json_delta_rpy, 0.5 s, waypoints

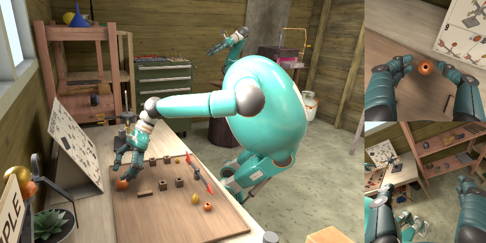R 285 -295 361, 70 51 -50, 48 -85 -21, 126, tips 0 -75 146, 12 74 147, -12 74 147. L 394 672 73, 31 49 -81, 85 -53 0, 50, tips 0 34 145, 12 -33 147, -12 -34 147. Base. Camera 20 1261 525, 26 -89 -37, -96 -29 2

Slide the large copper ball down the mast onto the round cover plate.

{"left": {"position": {"x": 1.8, "y": -3.8, "z": -41.6}, "rotation": {"roll": -0.1, "pitch": 0.5, "yaw": 0.0}, "thumb": {"thumb_x": 0.0, "thumb_y": 0.2, "thumb_z": 0.0}, "index": {"index_x": 0.0, "index_y": -0.3, "index_z": 0.0}, "middle": {"middle_x": 0.0, "middle_y": -0.3, "middle_z": 0.0}}, "base": {"forward": -0.1, "left": -0.3, "turn_left": 0.0}}
